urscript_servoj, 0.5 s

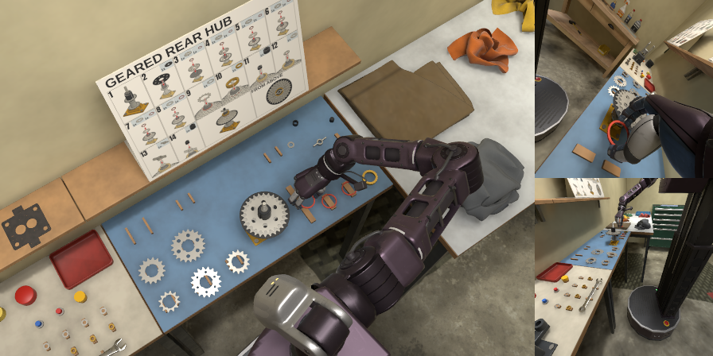R joints 26 82 -61 102 123 -41 -86, 340 -306 921, 3 5 -100, 26 96 5, 37, tips 13 14 104, 20 64 106, 5 64 105, -8 35 51, -18 34 46. Torso joints 784. Base. Camera 14 114 2256, 30 -26 -92, -67 -74 -1
servoj([0.4492, 1.4386, -1.0706, 1.7829, 2.1453, -0.7177, -1.5054])
rq_move(138)
set_thumb([0.013, 0.014, 0.104])
set_index([0.020, 0.064, 0.106])
set_middle([0.005, 0.064, 0.105])
set_ring([-0.008, 0.035, 0.051])
set_little([-0.018, 0.034, 0.046])
set_torso([0.784])
set_base([0.000, 0.000, 0.0000])

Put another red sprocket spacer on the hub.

servoj([0.5847, 1.4189, -1.0291, 2.0873, 1.6442, -0.5796, -0.6167])
rq_move(185)
set_thumb([0.013, 0.019, 0.105])
set_index([0.020, 0.062, 0.105])
set_middle([0.005, 0.061, 0.104])
set_little([-0.017, 0.034, 0.046])
set_base([0.000, 0.000, -0.0001])
